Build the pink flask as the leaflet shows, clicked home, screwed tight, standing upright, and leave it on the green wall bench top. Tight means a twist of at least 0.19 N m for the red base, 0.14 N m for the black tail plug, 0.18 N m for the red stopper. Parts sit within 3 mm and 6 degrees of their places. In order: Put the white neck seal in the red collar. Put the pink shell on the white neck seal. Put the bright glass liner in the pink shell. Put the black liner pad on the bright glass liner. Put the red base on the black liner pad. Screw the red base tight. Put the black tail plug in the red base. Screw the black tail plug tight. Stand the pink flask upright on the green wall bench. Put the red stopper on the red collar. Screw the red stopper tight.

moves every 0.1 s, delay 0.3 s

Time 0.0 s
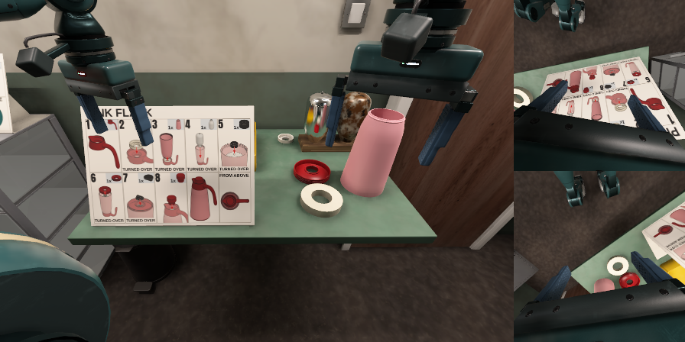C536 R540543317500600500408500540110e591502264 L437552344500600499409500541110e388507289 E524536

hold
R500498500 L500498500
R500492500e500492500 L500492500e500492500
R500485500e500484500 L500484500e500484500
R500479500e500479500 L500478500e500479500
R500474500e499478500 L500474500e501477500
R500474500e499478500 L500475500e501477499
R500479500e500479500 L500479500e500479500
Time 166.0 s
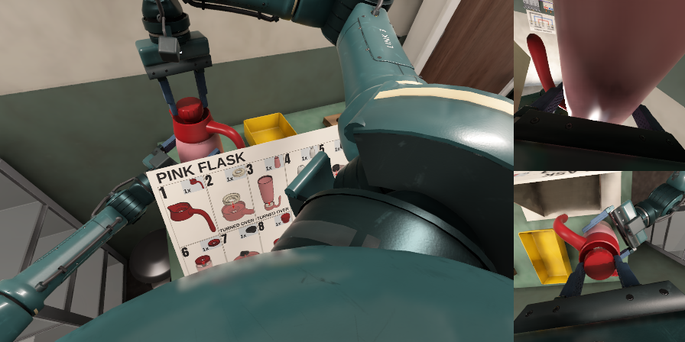C548 R464567351500600500408500461052e538526355 L467590354564479574425501566106e416578243 E449548

R501500500501553500500
R501500500501553500500e500496499
R500500500501554500500
R500500500501553500500
R500500500500552500500e500496499
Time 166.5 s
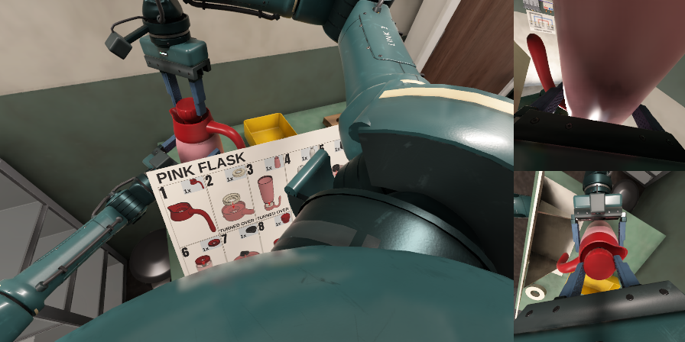C548 R465567351500600500418500558052e539525355 L467590354564479574425501566106e416578244 E449548

R501500500501553500500
R500500499501553500500
R500500500501553500500e500496499
R500500500501553500500
R500500500501553500500e501496499
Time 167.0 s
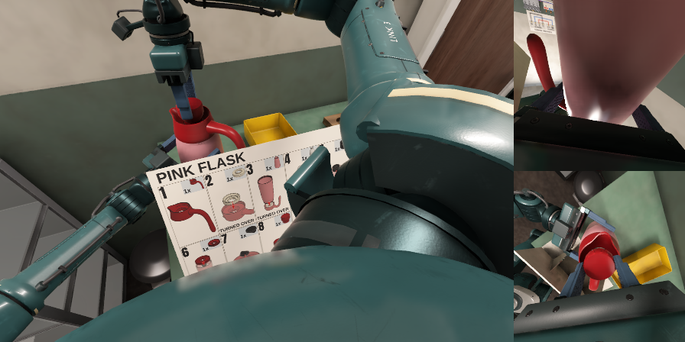C548 R464567351500600500506500600052e539523354 L467590354564479574425501566106e416578244 E449548

R500500500501554500500
R500500499501554500500e500494498
R501500499501553500500
R500500500501552500500
R500501500501552500500
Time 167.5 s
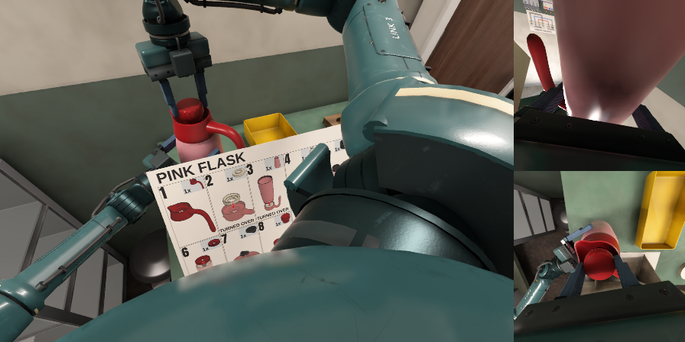C548 R464567351500600500589500546052e539521354 L467590354564479574425501566106e416578244 E449548

R500501500501553500500e500493498
R500501500501553500500
R500501500501549500500
R501500500501530500500
R501500500500511500510
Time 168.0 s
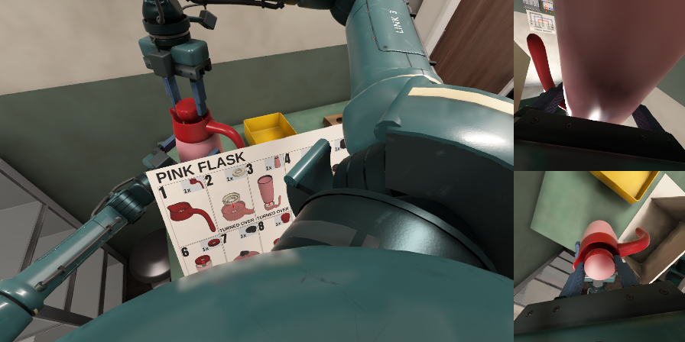C548 R464567351500600500591500458052e539518353 L467590354564479574425501566106e416578243 E449548

R500500500
hold
hold
R500500500500496500500
R500500500500479500500
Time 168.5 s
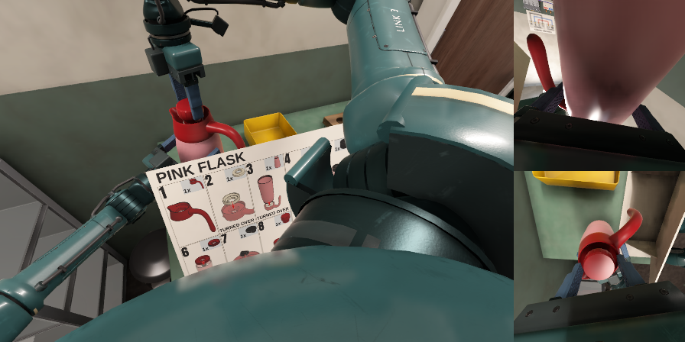C548 R465568351500600500561500421062e540518353 L467590354564479574425501566106e416578244 E449548

R500500500500460500500
R500500499500452500500e500502501
R501500499500451499500
R500499500500450500500
R500500500500450500500
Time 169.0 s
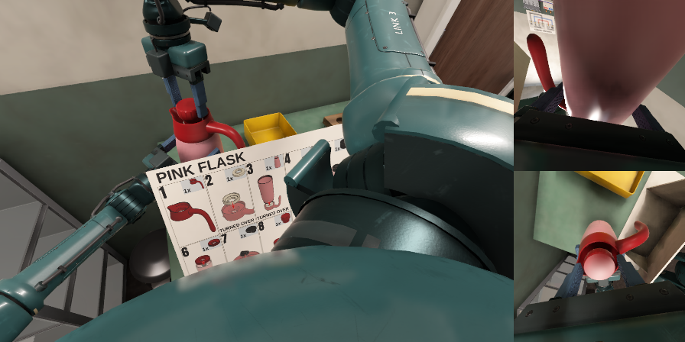C548 R464568351500600500583500444062e539519353 L467590354564479574425501566106e416578244 E449548

R500500500500451500500e500502500
R500500500499451500500
R500499500500451500500
R500500500500451500500
R500500499500451500500e499502501
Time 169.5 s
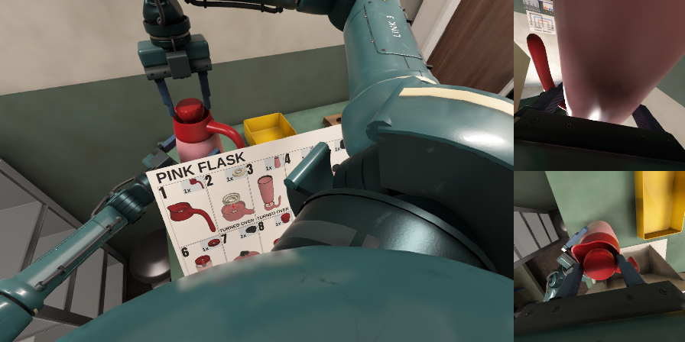C548 R465568351500600500590500544062e539520354 L467590354564480574425501566106e416578244 E449548

R500500499500451500500
R500500500500451500500
R500500500500450499500
R500500500500451499500e500500500
R500500500499451500500
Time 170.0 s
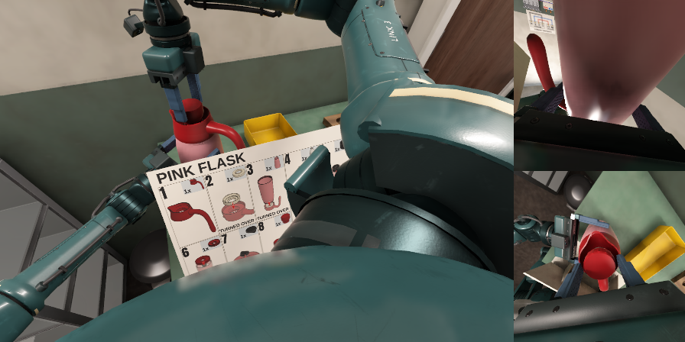C548 R464568351500600500516500599062e539523354 L467590354564479574425501566106e416578244 E449548

R500499499499450500500
R501500500500450500500
R500500500500451500500
R500500500500454500500e499500500
R500500500500472500500
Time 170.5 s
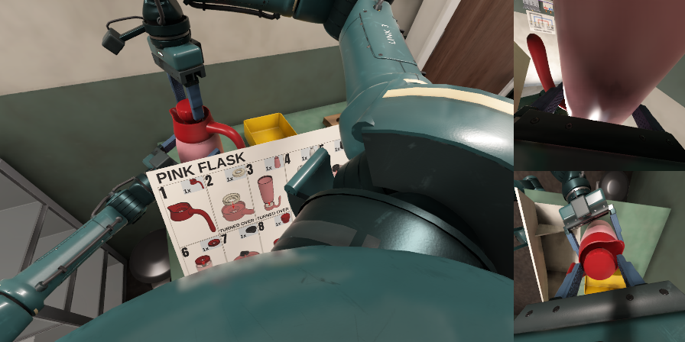C548 R464568351500600500429500570062e539524355 L467590354564480574425501566106e416578243 E449548

R500500499500491500500
hold
R500500500500500500460
R500499500500500500460
R500499500500500500460
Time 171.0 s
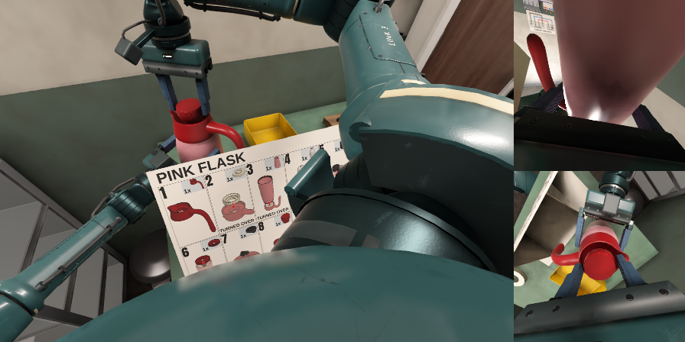C548 R465568351500600500403500524062e539525355 L467590354564480574425501566106e416578244 E449548

R500499500500500500490
R500499500500504500490
R500499500500522500490
R500500499500540500500
R500500499500548500500
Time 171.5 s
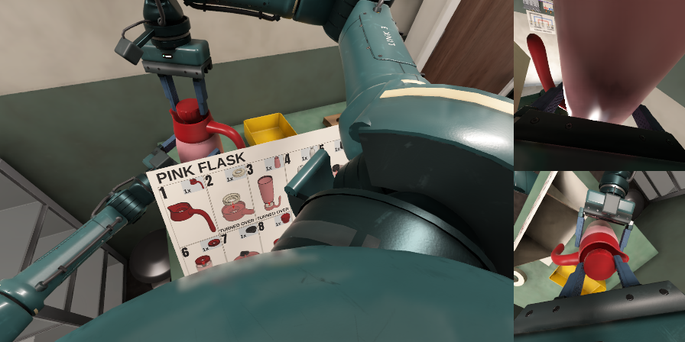C548 R464568351500600500403500524052e539525355 L467590354564480574425501566106e416578244 E449548

R500500499500549500500e501496499
R500499500500550500500
R500499500500550500500
R501499500501549500500
R501500499501549500500e501493498
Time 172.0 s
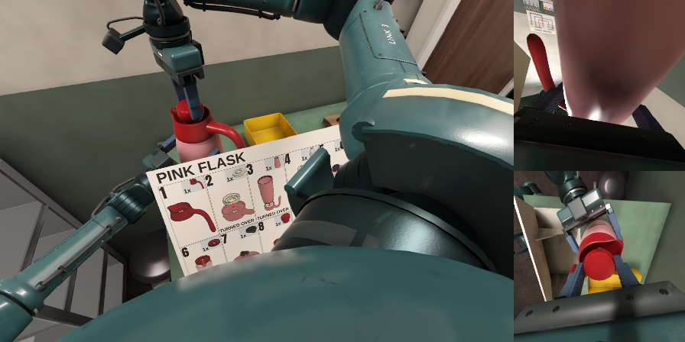C548 R464568351500600500449500586052e539524355 L467590354564479574425501566106e416578244 E449548

R501500499501550500500
R500499499501550500500
R500499500500550500500
R500500500500549500500
R500500500501549500500
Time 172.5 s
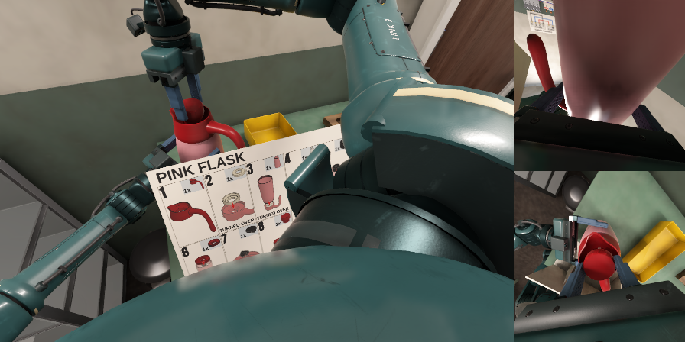C548 R465568351500600500541500591052e539522354 L467590354564479574425500566106e416578244 E449548

R500499499501550500500e500493498
R501499499501549500500
R501499500501550500500
R500500500500550500500
R500500500500549500500
